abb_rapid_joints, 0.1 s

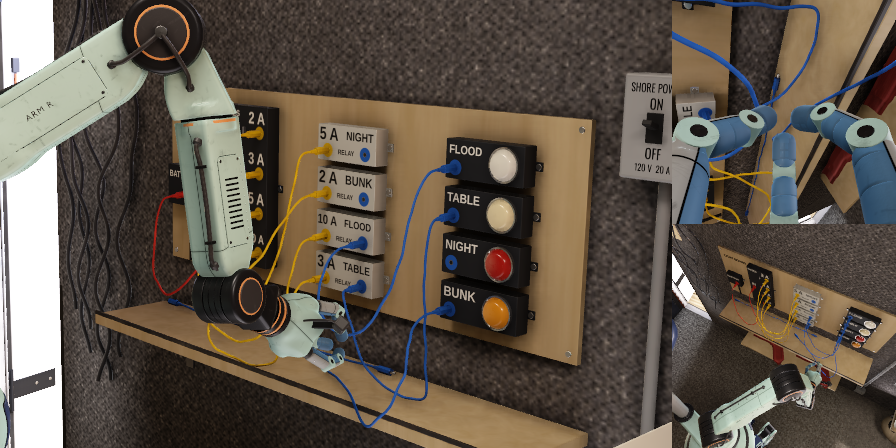R joints 29 41 124 127 62 30, 517 -118 117, 84 31 -45, -52 18 -84, 13, tips 0 -15 147, 13 7 147, -12 7 147. Torso joints 246. Base. Camera -320 -1475 583, 52 84 -18, 85 -52 2
MoveAbsJ [28.9,40.7,123.5,127.2,61.8,30.3], vmax, fine, tool0;
g_MoveTo 13.1;
Set_thumb [0.0,-14.7,146.8];
Set_index [12.7,7.1,146.5];
Set_middle [-12.4,7.3,146.9];
Set_torso [245.8];
Set_base [0.0,0.0,0.0];

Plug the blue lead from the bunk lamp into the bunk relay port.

MoveAbsJ [27.9,43.4,125.9,123.2,64.3,21.2], vmax, fine, tool0;
g_MoveTo 3.6;
Set_thumb [0.0,-10.4,146.8];
Set_index [9.0,5.3,146.5];
Set_middle [-7.9,4.6,146.9];
Set_base [0.1,0.0,0.0];
